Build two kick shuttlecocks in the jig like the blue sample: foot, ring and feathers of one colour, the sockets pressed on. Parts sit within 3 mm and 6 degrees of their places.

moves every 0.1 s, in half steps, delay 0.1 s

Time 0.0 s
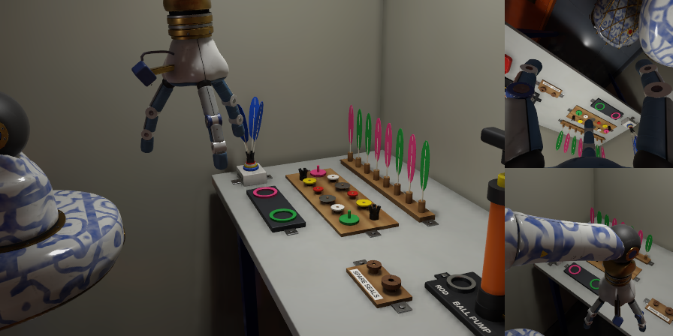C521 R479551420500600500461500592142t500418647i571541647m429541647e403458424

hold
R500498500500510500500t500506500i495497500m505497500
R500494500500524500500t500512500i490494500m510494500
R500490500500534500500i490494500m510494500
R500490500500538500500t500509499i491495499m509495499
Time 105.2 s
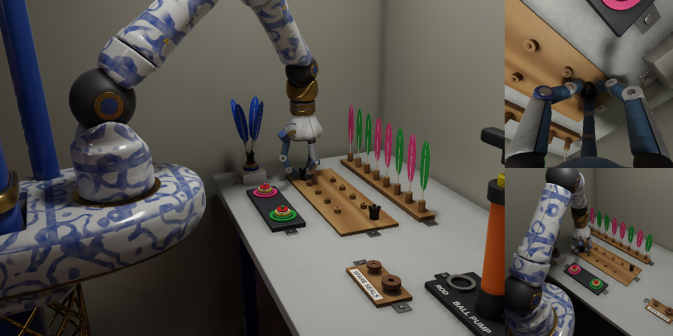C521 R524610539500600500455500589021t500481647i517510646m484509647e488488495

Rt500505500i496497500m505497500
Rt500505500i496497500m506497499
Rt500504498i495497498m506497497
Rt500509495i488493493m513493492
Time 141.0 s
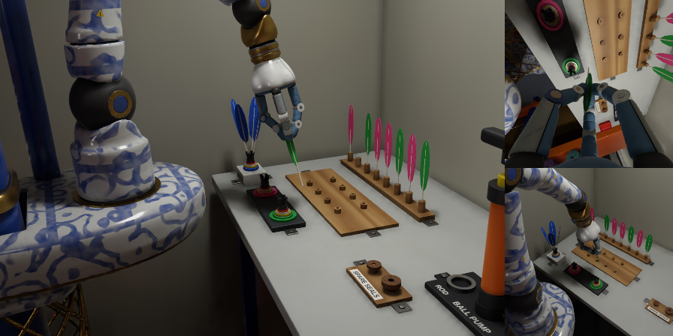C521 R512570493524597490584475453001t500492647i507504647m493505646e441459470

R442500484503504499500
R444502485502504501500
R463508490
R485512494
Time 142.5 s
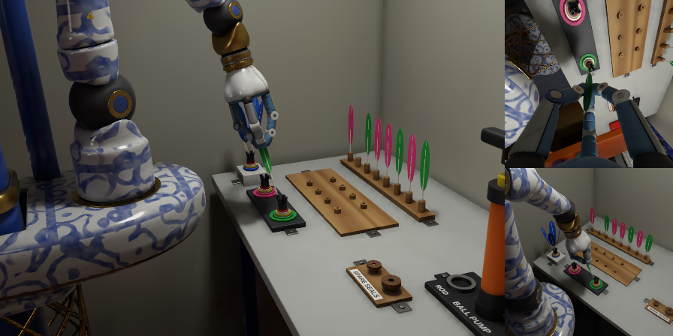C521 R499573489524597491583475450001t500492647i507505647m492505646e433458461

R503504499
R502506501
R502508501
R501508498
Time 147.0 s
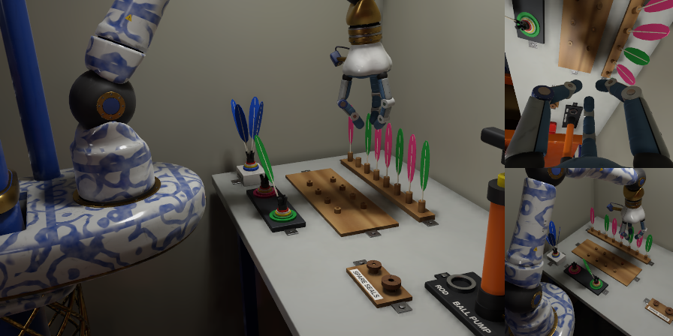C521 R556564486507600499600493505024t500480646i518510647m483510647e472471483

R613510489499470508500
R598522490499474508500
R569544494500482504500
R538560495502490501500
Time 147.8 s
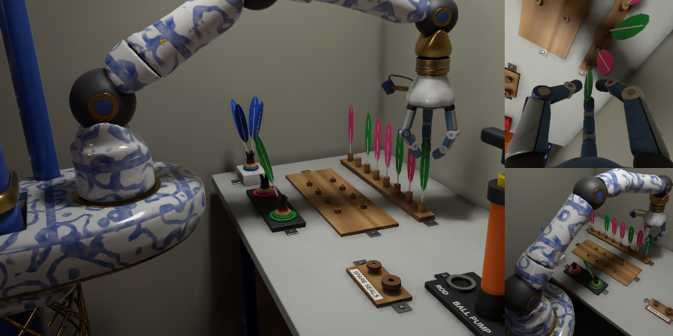C521 R580581483500600500596500527024t500480646i518510647m483510647e501498482

R500512500
hold
hold
R500500500
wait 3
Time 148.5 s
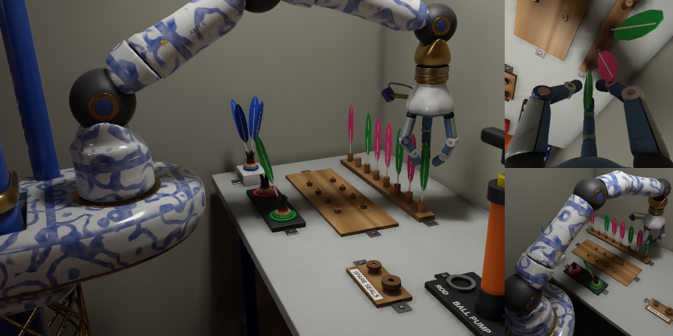C521 R580584484500600499596500527024t500480646i518510647m483510647e502499482

Rt500505500i495497500m505497500
hold
Rt500505500i495497500
Rt500505500i494497499m505497499
Rt500505500i495497499m505497499
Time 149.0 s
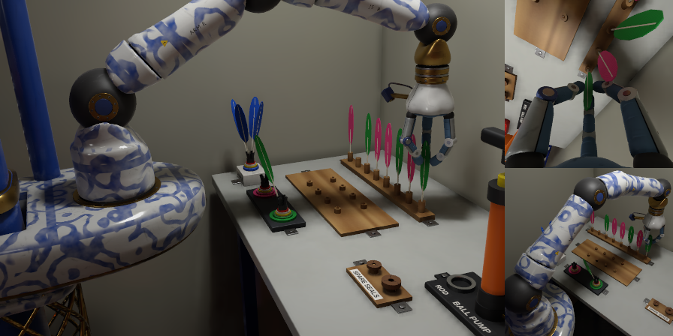C521 R580584484500600499596500527014t500485647i513508647m488508647e502499482

Rt500505500i495497500m505497500
Rt500505500i496497500m504497500
Rt500505500i496497500m504497500
Rt500501499m501499499
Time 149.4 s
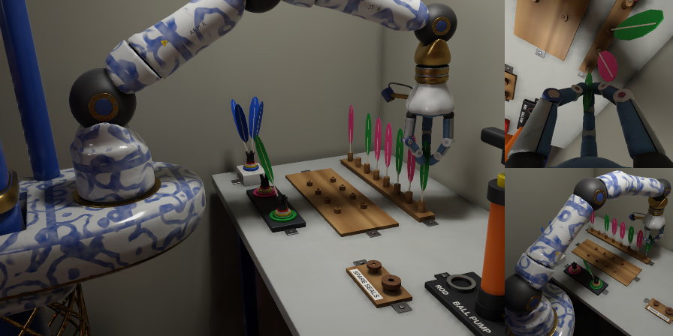C521 R580584484500600499596500527003t500490647i508505647m492505647e502499482

Rt500503498i496497497m504497497
R500498500
R500492500t500505498i496497497m505497498
R500478500m504497499
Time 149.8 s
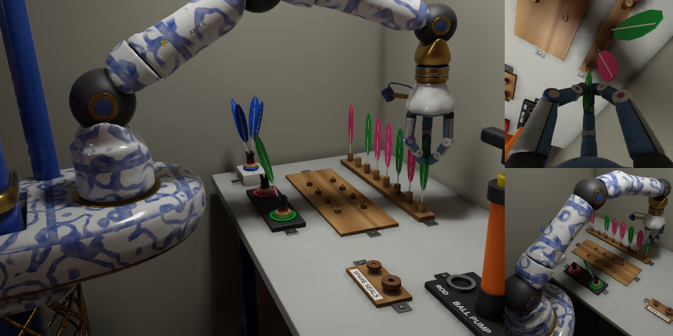C521 R580583484500600499596500527001t500490647i507504646m493504646e501499482

R500464500
R498446499e490484503
R497430501e487480501
R478434500503492499500e471460498
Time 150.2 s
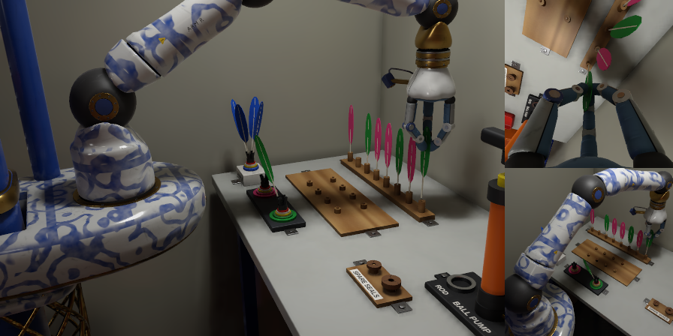C521 R580575483500600499596500527001t500491647i507504647m493504647e500497482

R449452498504480495500
R424476497507470492500
R412492497508466490500
R409502498507464492500
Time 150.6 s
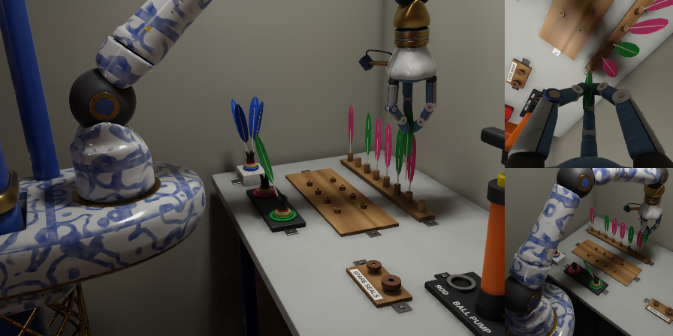C521 R569566483505600504591494542001t500491647i507504647m494504647e490484481

R409504498505464491500
R409504498507464492500
R410502496507466492500
R410504496507466492500
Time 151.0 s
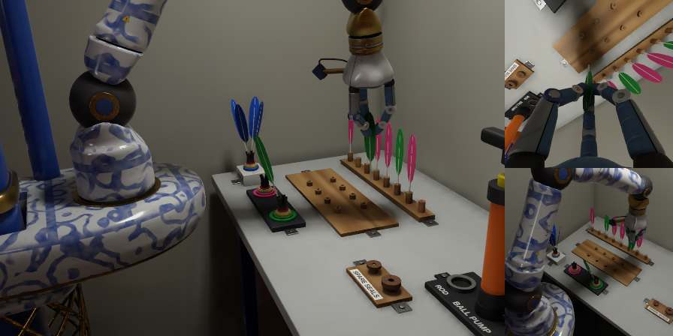C521 R550567483510599511576485563001t500491647i507504647m494504647e472470475

R410504496507464492500
R408504495507464492500
R404504494507466492500
R404506489505472493500i497497498m503496497
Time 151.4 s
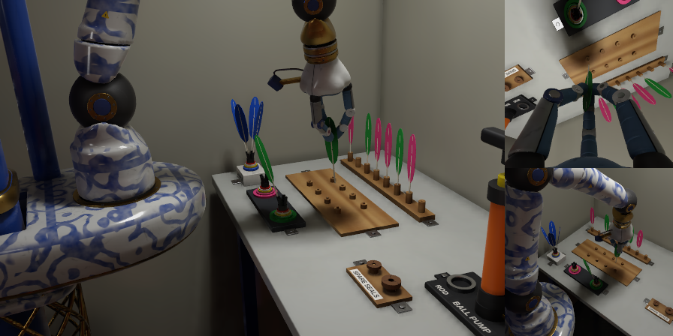C521 R531568482514597519556477579001t500491647i507504647m494504647e456462469

R407510486503482497500
R424510486502490501500
R449508489
R473504492
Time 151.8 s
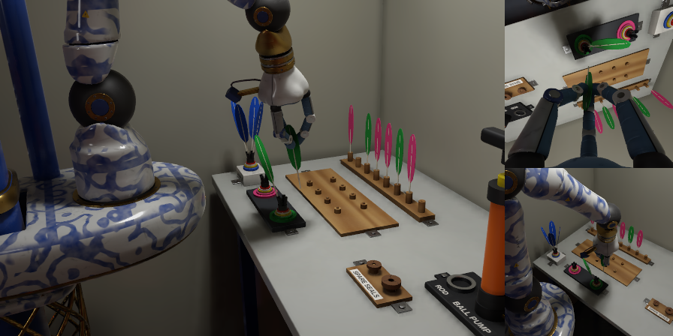C521 R513570479515596523546473585001t500491647i507504647m493504646e441459464

R489502496
R496500499
hold
hold
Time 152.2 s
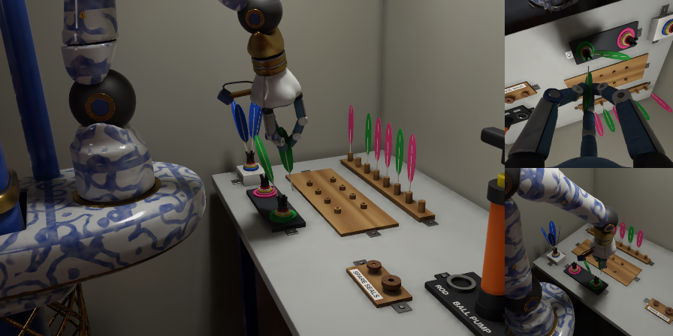C521 R510570478514596523546474585001t500491647i507504647m493504646e438459464

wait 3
R493500497
R483500494
R470500489501500498500
R464504488
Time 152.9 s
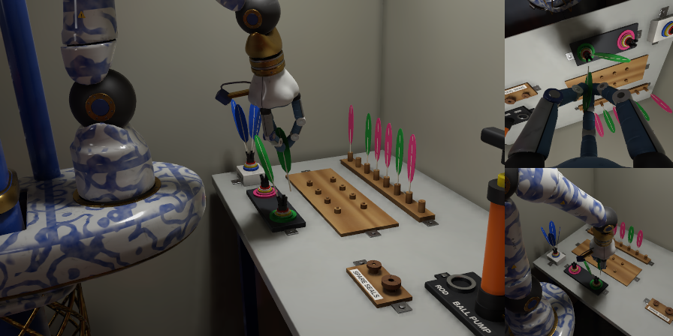C521 R509570478514596522546474585001t500491647i507504647m493504646e437458464

R471508493
R487512500
R497510501
hold
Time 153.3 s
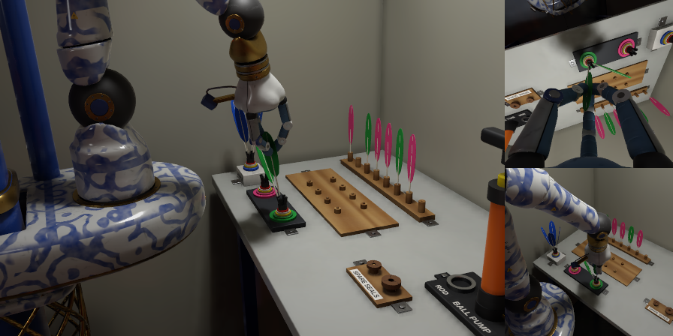C521 R503572476515596523546473585001t500491647i507504647m493504646e432458463

hold
R500500500
hold
hold
hold
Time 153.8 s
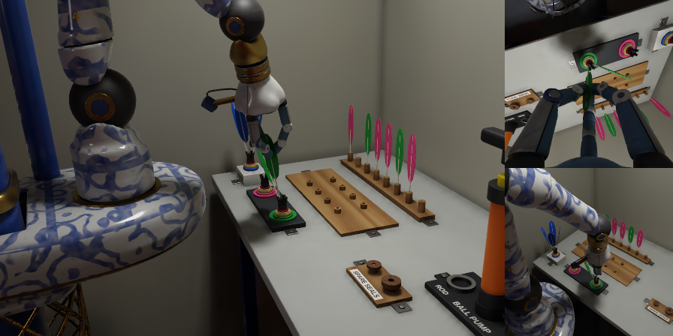C521 R503572476514596523546473585001t500491647i507504647m493504646e433458463

R500502500
R502504501
R501504503
hold
R499504502
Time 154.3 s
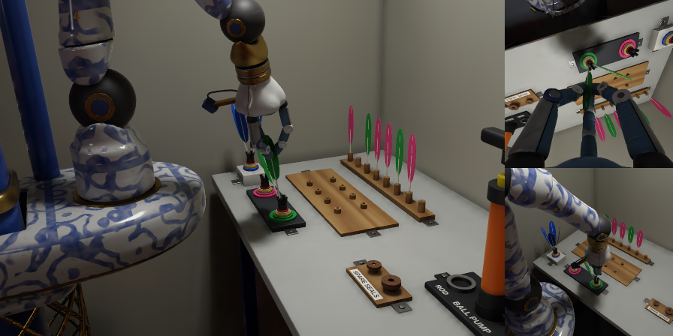C521 R504573476514596523546473585001t500491647i507504647m493504646e434458463

R500506500
R502508501
R502508501
R501510503501500498500
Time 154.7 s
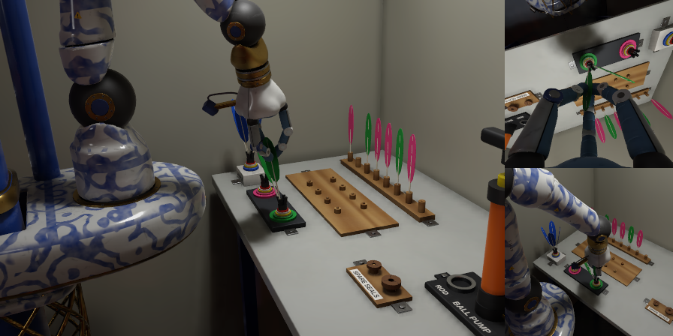C521 R504574476514596523546473585001t500491647i507504647m493504646e435458463

R501512503
R501510503
R502510501
R500506500
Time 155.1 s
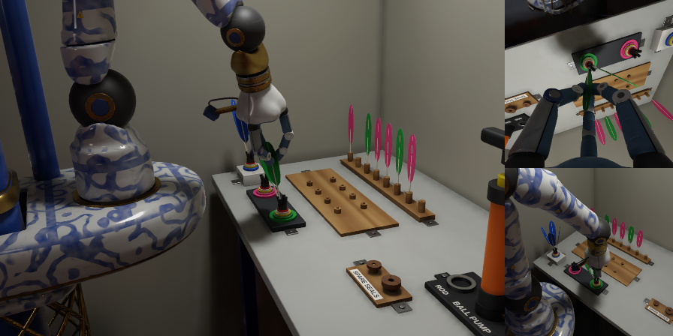C521 R504577477515596523546473585001t500491647i507504647m493504646e437458463

R500504500
R500502500501500498500
hold
hold
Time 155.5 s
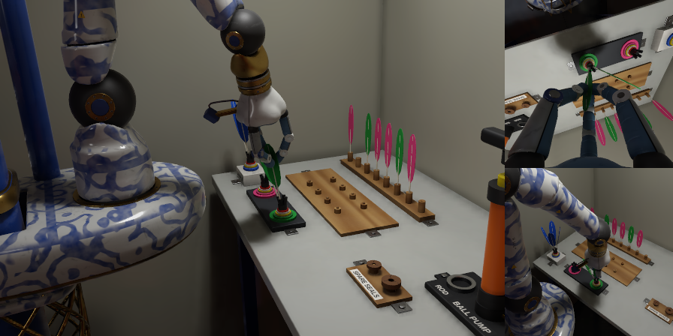C521 R504578477516596523545472585001t500491647i507504646m493504646e438459464

R500500500
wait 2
Rt500502499i499499499m501498499
Rt500501500i499500500m501500500
Rt500499500i501500500m499500500
Rt500498500i502501500m498501500
Rt500497500i503501500
Rt500497500m497501500
Rt500492500i508504500m492504500
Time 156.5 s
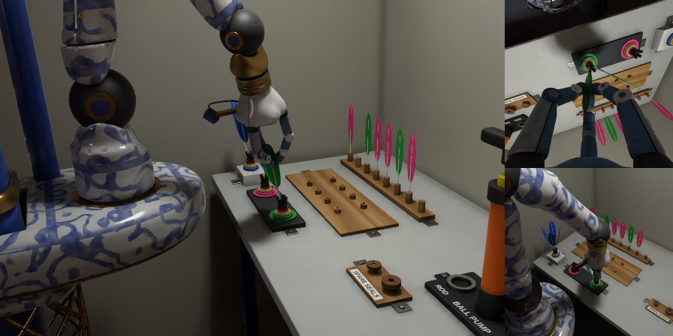C521 R504578477516596523545472585004t500488647i508505647m492505647e438459464

Ri508504500m491505500
Ri507504500m493504500
hold
hold
